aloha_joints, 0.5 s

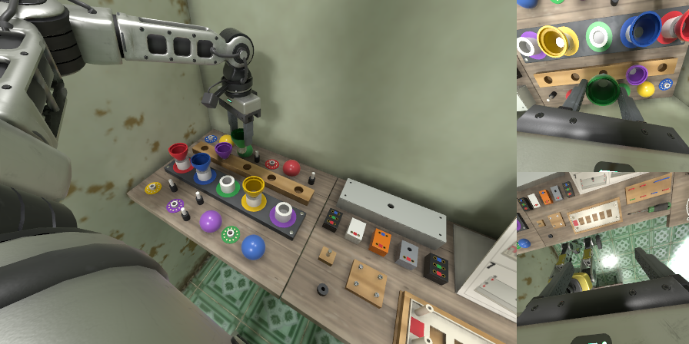R joints 13 124 20 121 -43 98 -143, 265 -305 1211, 0 0 -100, 0 -100 0, 110. L joints 110 58 -118 92 -80 78 12, 471 337 979, 0 0 -100, 31 95 0, 55. Torso joints 439. Base. Head 33 46. Camera 108 44 1314, 58 38 -72, 55 -84 0
[1.914, 1.004, -2.064, 1.601, -1.392, 1.367, 0.215, 0.50, 0.224, 2.170, 0.356, 2.111, -0.753, 1.707, -2.498, 1.00, 0.439, 0.000, 0.000, 0.000, 0.578, 0.798]

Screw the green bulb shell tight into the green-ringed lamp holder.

[2.056, 1.123, -2.130, 1.801, -1.392, 1.416, 1.224, 0.46, 0.224, 2.168, 0.355, 2.115, -0.755, 1.705, -2.497, 1.00, 0.440, 0.000, 0.000, 0.000, 0.577, 0.798]
